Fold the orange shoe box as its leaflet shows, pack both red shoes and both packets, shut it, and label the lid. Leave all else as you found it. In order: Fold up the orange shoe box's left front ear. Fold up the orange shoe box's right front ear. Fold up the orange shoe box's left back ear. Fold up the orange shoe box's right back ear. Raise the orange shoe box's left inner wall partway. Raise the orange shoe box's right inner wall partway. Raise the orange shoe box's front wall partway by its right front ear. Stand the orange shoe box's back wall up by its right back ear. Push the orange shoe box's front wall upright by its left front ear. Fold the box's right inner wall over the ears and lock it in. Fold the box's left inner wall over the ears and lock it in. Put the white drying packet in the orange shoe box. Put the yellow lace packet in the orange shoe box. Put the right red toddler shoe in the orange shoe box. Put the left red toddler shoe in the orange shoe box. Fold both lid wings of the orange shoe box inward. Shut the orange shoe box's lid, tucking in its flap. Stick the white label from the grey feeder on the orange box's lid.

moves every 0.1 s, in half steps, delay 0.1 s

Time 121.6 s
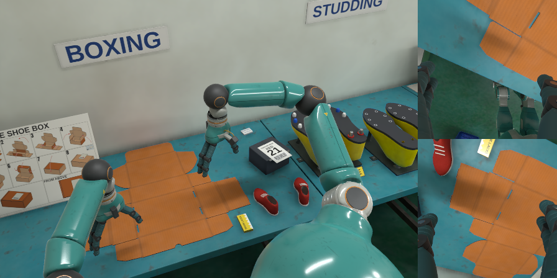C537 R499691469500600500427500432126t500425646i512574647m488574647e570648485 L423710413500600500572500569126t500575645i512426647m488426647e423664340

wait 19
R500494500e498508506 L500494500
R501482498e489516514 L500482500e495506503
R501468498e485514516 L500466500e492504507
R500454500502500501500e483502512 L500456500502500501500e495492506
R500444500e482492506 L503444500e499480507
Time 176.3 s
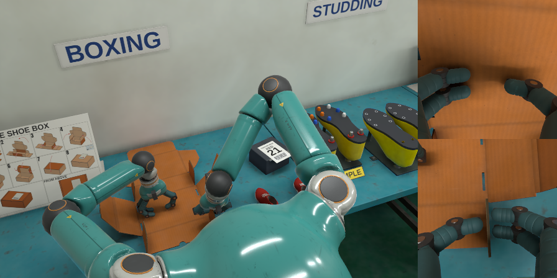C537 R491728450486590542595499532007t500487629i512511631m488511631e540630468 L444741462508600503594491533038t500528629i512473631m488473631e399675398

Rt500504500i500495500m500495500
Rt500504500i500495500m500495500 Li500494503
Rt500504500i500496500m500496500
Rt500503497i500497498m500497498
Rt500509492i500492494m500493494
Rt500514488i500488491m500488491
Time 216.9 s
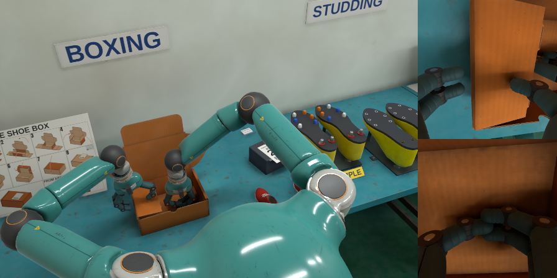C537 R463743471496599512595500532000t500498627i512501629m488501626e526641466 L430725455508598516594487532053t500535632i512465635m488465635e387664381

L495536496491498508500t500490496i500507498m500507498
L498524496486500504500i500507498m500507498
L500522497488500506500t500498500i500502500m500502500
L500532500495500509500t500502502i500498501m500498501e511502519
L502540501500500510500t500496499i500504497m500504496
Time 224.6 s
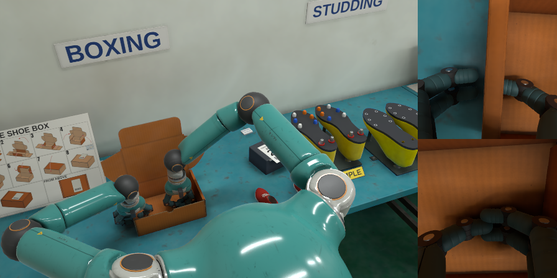C537 R463743471496599512595500532000t500497627i512501629m488500626e526641466 L423741453484593533594504535018t500518629i512483630m488483630e386670378

L494524501508496512500t500496498i500503499m500503499
L494524498505498507500t500495497i500503498m500504498
L497526495t500500501i500500501m500500501
Lt500501501i500499501m500499501
L495526496503498505500
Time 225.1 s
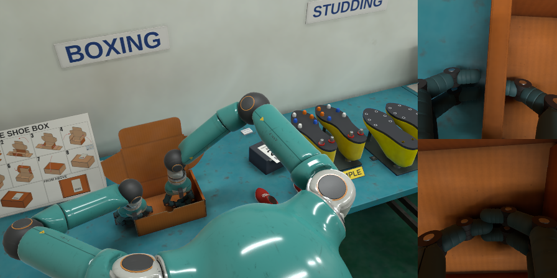C537 R463743471496599512595500532000t500497627i512501629m488499626e526641466 L422741454481592535593506536016t500517629i512484630m488484630e386670379

hold
hold
L500526497t500503500i500497500m500496500
L502522497503500500500t500504500
L505504497493502492500i500497500m500497500
L504480498483502486500t500500501i500499500m500500501
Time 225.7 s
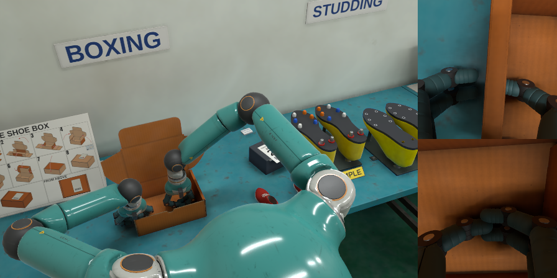C537 R463743471496599512595500532000t500497627i512501629m488500626e526642466 L423741453486594530594503535023t500521629i512481630m488481630e386669379

L503446502476502486500t500499500m500501500
L502420501470500486500
L502414501468500492500
L503420505469500501500t500495500i500504500m500504500
L514448511478498511500i500505500m500505500
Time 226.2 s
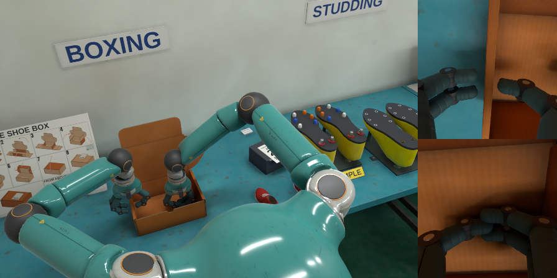C537 R463743471496599512595500532000t500497627i512501629m488500626e526641466 L424722453493600506594504534020t500519630i512482630m488482631e389659386

L523482516486498517500i500505500m500505500
L517506514493498515500t500497500i500505500m500505500
L505514509497500510500t500497500i500505500m500505500
L496518502498500506500t500497500i500505500m500505500
L494520501t500496500i500505500m500505500
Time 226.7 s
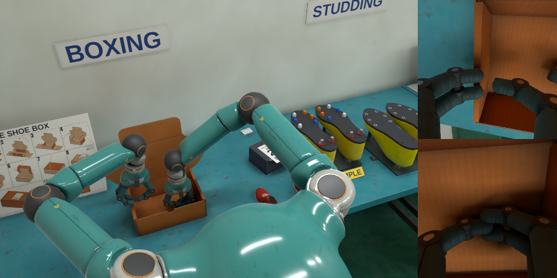C537 R463743471496599512595500532000t500497627i512501629m488500626e526641466 L427722455482598499592517534007t500513630i512489631m488490631e396658395

L493518499t500496500i500505500m500505500
L494520498t500496499i500505500m500504501
L497524500t500496500
L500526500t500496500
L502526501t500499499i500500501m500498502
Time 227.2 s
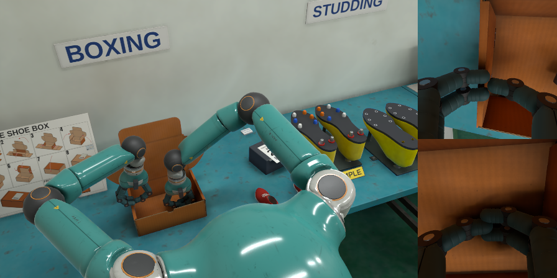C537 R463743471496599513595500532000t500497627i512501629m488500626e526641466 L425723455482598499592518534000t500508630i512495629m488496627e395659394

Lt500495496i500504499m500503501
Lt500490492i500509497m500507498
L502524501t500486490i500512495m500510497
Lt500491494i500507498m500507499
Lt500496498i500503500m500505501
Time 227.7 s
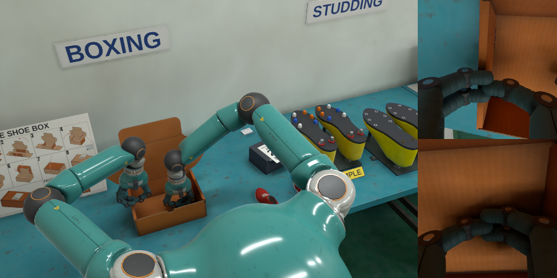C537 R463743471496599512595500532000t500497627i512501629m488500626e526642466 L425723455482598499592517534000t500503626i512499626m488497625e395659394

Lt500492495i500507498m500507499
Lt500490493i500508496m500509498
R503500500 L501514498
R503456500 L503474490502500497500e490478484
R502406501t500507496i500495497m500496499 L506430474509500492500i500509496
R503376500t500505497i500497498m500497499 L511410442522502485500t500489492m500509496
R513384490t500504498m500498500 L516430416529502480500t500491494i500507497m500506498
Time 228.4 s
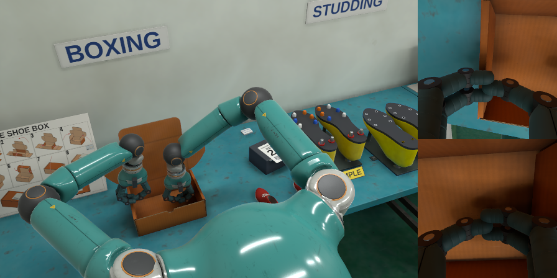C537 R464726471496599512595500532000t500497627i512501629m488500628e531632465 L427711449488599507593509535000t500503627i512500627m488499627e390653385

R536406480503500500500i500498498 L512464438520502485500t500496497i500502499m500502500
R561428472504500501500i500497498e564430487 Lt500500499i500499501m500499502
R587448465504500501500t500504498i500497498m500498499e577434487 L504502501500500497500t500503501i500497502m500497502
R594460460504500501500t500503499i500498499m500499500e582444487 Li500497502m500497502
R561478472t500501499i500500499m500501500 Lt500501500i500498501
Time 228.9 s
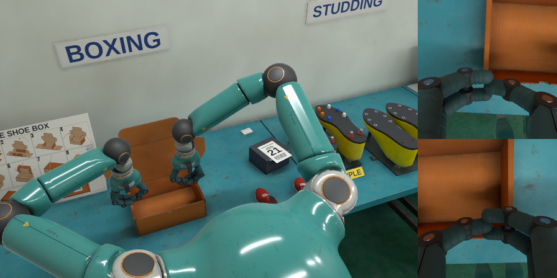C537 R478708464495599516595500532000t500497628i512502630m488501629e549614462 L429707442494599516594500534000t500506628i512497629m488498629e385650375

R522496489t500499500i500501500m500502501 L498502499
Rt500497500i500502500m500503501
Rt500498500
R500502500500500500500i500501500
Rm500501501 Lt500499500i500501500m500501500
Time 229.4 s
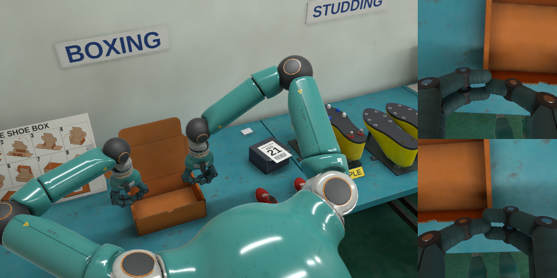C537 R483706461495599516595500532000t500495628i512504630m488504629e551613461 L429707442495599516594500535000t500507629i512496630m488496630e385651375

hold
Rt500501500 L501502498
Ri500499500
R500500500m500499500 Lt500498499i500501500m500501500
hold
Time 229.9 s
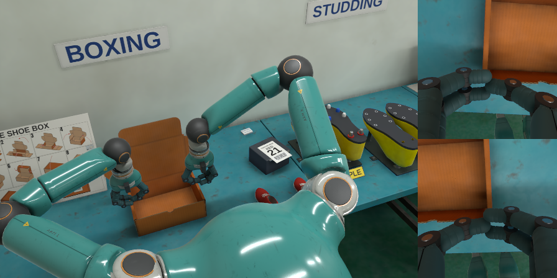C537 R484706461495598517595500532000t500495629i512504630m488504630e551613461 L429707441495599516594500534000t500506629i512497630m488497630e385651375

hold
Lt500500501i500500501m500499501
Lt500511509i500490508m500490508
L500500500t500534520i500470520m500469520
Lt500558517i500447518m500444518
Lt500555507i500450510m500447509
Lt500537497i500464499m500460498
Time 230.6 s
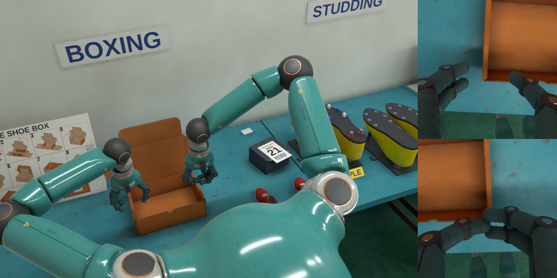C537 R484706461495598517595500532000t500495629i512504630m488504630e551613461 L429707441495599516594500535105t500564649i512444651m488441651e385651375

Li500479496m500479495
Rm500499500 Lt500507498i500486496
Lt500503499
Rt500500501
Rt500493507i500507506m500509508 Lm500499500
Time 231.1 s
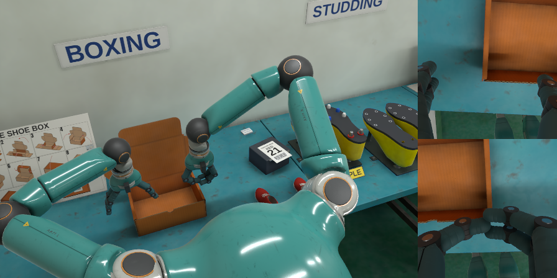C537 R484706461495598516595500532000t500495629i512504631m488504630e551613461 L429707441495599516594500535126t500575646i512427647m488427647e385651375

Rt500470519i500527518m500527519
Rt500451520i500550519m500550519
Rt500444510i500557510m500556509
Rt500457499i500538501m500538500
Ri500521496m500521496
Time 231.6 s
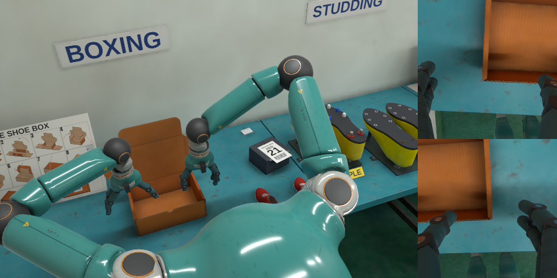C537 R484706461495598516595500532116t500431648i512564650m488564649e551613461 L429707441495599516594500535126t500576645i512426647m488426647e385651375

Rt500489496i500513496m500513496
hold
Ri500505499m500505499 B501499501
B505494505
Rt500501500 B511486511
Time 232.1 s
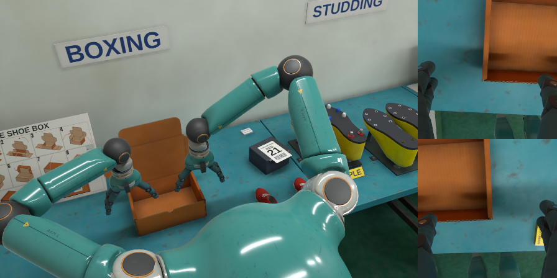C537 R483706462495598517594500533126t500424645i512574647m488574647e551613463 L429707441495599516594499535126t500576645i512426647m488426647e385651375

Rt500501500 B517479517
B520475520
B519476519
B515481515
B508490508
